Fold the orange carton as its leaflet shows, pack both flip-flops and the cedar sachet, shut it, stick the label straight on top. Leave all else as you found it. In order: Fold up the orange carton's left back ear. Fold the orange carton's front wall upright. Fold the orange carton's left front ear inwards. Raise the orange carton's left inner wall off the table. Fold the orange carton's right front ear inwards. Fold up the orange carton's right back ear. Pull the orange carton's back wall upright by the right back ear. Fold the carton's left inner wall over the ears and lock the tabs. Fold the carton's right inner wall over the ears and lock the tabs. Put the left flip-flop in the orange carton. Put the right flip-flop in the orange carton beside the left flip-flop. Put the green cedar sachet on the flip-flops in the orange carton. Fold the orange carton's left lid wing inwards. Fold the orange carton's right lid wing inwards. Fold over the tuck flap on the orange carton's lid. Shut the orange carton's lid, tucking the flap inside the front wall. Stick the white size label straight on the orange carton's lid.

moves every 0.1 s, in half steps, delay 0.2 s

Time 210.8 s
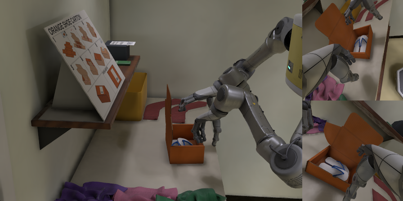C521 R555660625480598500402480497104t506465620i521638615m504634617r486623619e624630706 L558662567506600494566491426040t514477634i525421635m507422635r489421632e602634472

hold
Rr501504497
R496486499500502507500t500502501i500496504m500497504r500496504e493496500
R487462501503504517500t501506504i500493507m500493507r500491508e485496497
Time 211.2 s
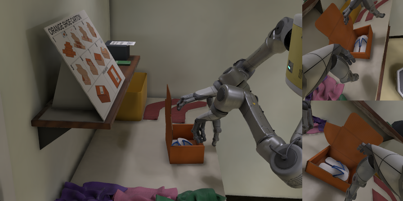C521 R555660625480598500402480497104t506461615i525643611m506643612r488642609e624630706 L558662567506600494566491426040t514477634i525421635m507422635r489421632e602634472

R479438503505506525500t501508507i500490509m500490509r500489511e478498490
R472422503509506530500t501510509i500489509m500489509r500489510e473500487
R470414501509508533500t501512508i500489509m500489509r500489509e468500483
R467410502508508534500t501511506i500489509m500489509r500494504e464496483
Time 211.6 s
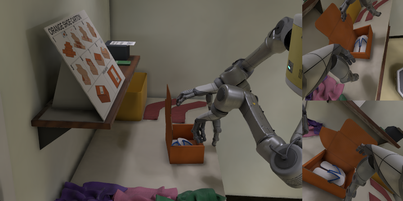C521 R552653626470595502404470499104t506466618i525636618m506636619r488635616e621629706 L558662567506600493566491426040t514477634i525421635m507422635r489421632e602634472

R465410505508508534500t501509504i500495504m500495504r500494504e461492486
R458412508505508532500i500495503m500495503r500496503e458484491
R452414511499506523500t500501500m500498500e458474498
R443418517494502513500t498501500i500491504m500494502r500498501e460460509
